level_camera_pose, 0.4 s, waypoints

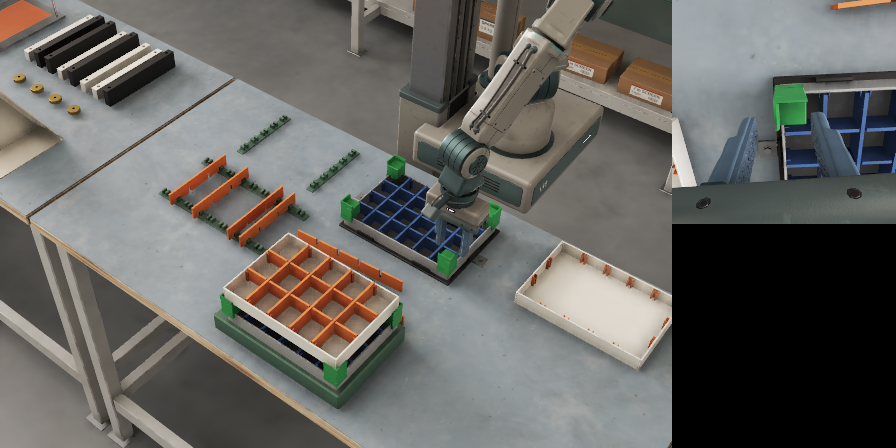R 220 1246 1227, 0 100 0, -81 0 59, 42. Base. Camera 1345, 0 70 72, 100 0 0
R555811557500600500419500559042 B500500500

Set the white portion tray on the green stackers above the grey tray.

R566810550500600500406500534038
